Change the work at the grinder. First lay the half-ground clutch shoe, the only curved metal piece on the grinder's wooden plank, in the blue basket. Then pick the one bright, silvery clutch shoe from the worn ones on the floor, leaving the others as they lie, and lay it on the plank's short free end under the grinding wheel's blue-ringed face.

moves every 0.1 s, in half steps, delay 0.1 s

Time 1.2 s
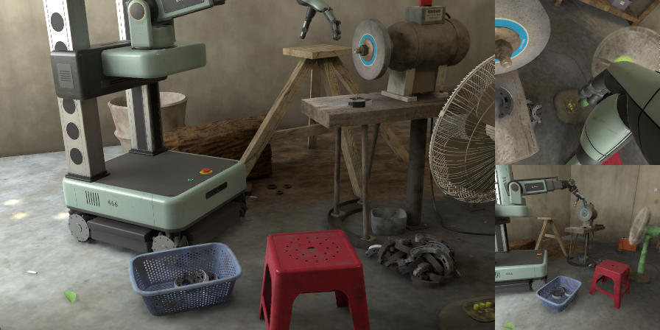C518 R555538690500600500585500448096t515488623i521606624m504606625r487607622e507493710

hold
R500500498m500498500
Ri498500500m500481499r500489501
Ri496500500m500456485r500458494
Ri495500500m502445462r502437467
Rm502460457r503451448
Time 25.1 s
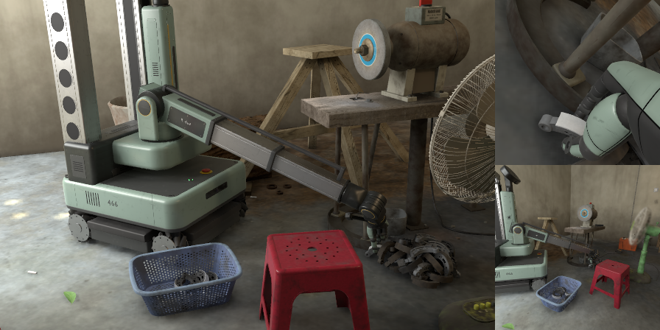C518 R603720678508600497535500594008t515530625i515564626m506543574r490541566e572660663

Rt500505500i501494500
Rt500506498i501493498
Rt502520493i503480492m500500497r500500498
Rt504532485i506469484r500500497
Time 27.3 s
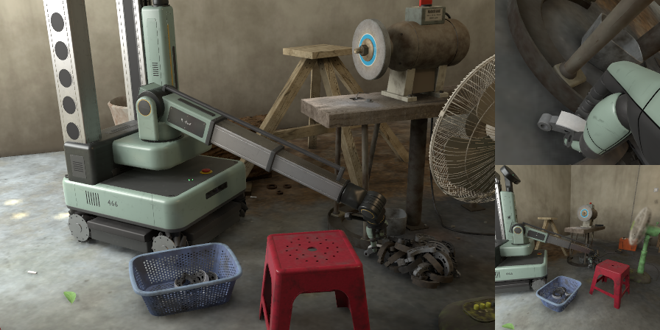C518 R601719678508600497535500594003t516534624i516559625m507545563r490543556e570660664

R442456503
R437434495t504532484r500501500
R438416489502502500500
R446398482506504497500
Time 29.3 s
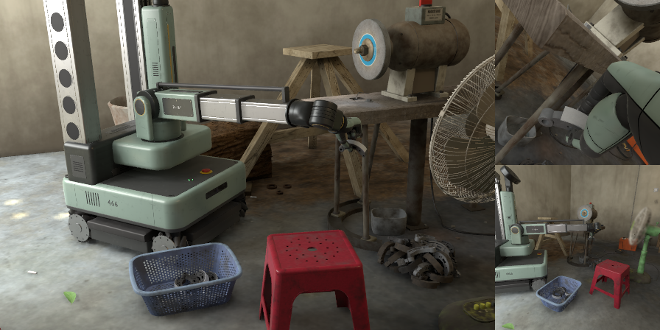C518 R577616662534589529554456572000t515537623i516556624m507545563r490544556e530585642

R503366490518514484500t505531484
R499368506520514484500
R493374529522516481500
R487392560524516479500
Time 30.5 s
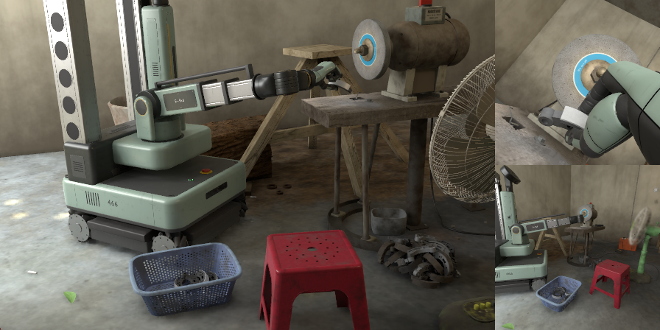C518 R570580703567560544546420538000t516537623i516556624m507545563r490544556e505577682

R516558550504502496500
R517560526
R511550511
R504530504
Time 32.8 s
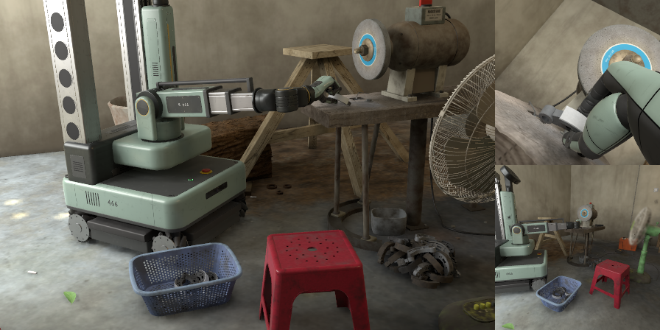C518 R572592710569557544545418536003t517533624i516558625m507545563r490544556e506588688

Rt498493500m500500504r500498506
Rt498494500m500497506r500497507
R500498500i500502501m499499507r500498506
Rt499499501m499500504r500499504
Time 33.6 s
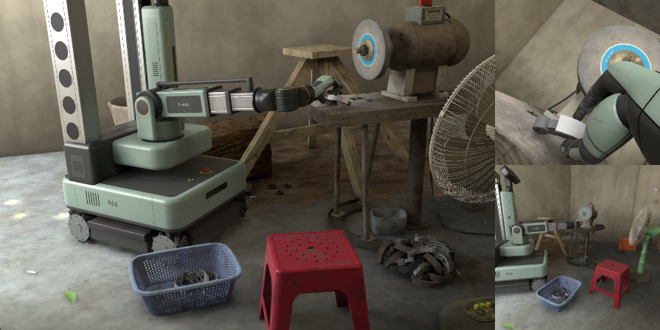C518 R572592710569557544545418536015t515525625i515567625m507543573r490540565e506587688

R478470482
R473464479t499499500i499503500
R467456474t500495500i499506501
R460446466498500502500t501490499i500509500
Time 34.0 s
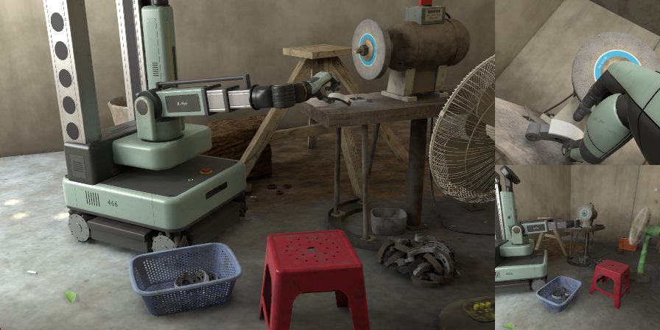C518 R568587706569557544545418536018t513524625i515569625m507544575r490540566e502583685

R453434463495500507500t501489499i500510500
R449424458489500513500t501490500i500511500
R447416458484500520500t501490500i500511500
R449416460481500524500t501492500i500509500
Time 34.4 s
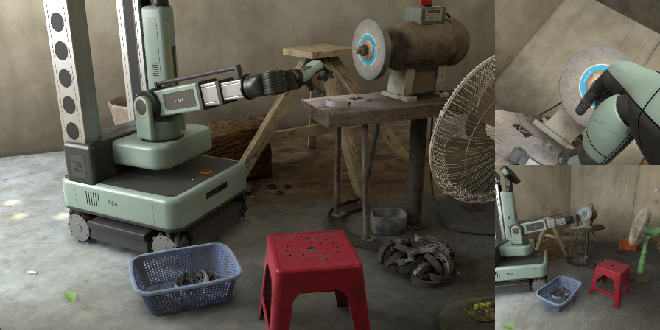C518 R560575700566563541549422539037t514511624i515582626m507544575r490540566e496568679

R458428465482500522500
R469446473488500518500
R482468484493500511500
hold
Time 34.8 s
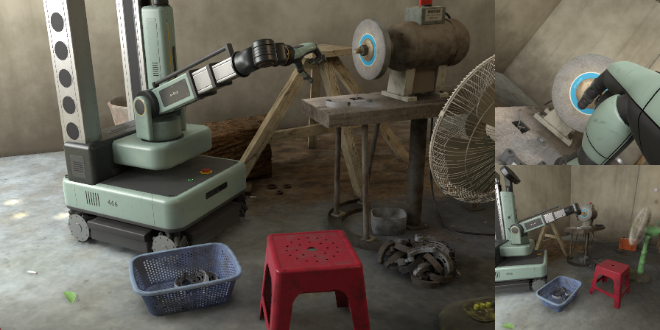C518 R552564694557574534558433547046t515505624i515589626m507544575r490540566e492553676

hold
R500500500
hold
hold
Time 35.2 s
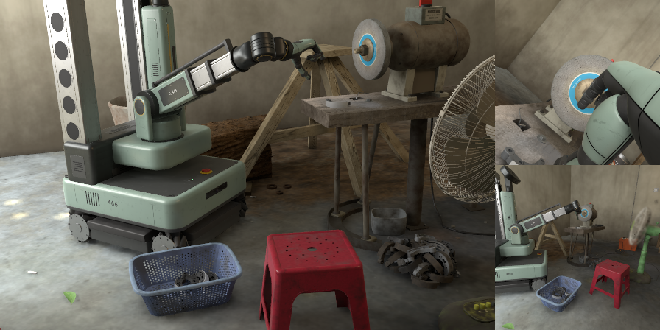C518 R552563693556575534559435547047t515505624i515589626m507544575r490540566e492552676

hold
hold
hold
hold
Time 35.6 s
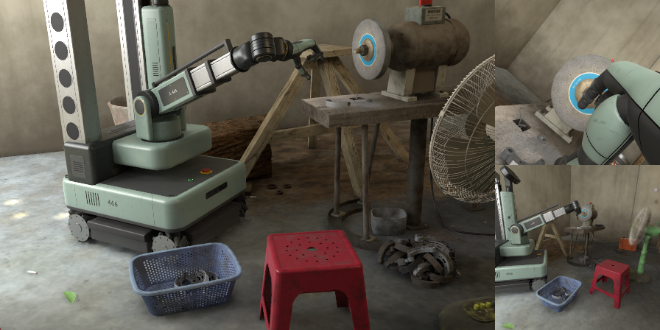C518 R552563693556575534559435547047t515505624i515589626m507544575r490540566e492552676

hold
hold
hold
hold
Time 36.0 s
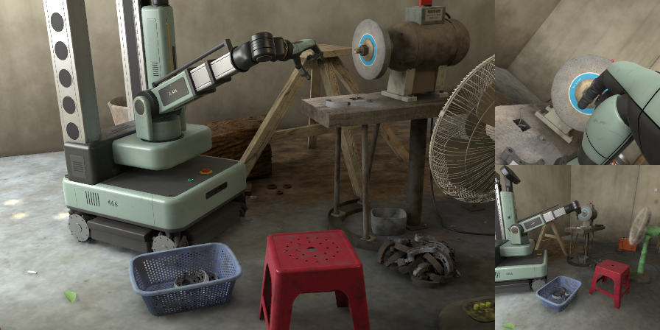C518 R552563693556575534559435547047t515505624i515589626m507544575r490540566e492552676

done
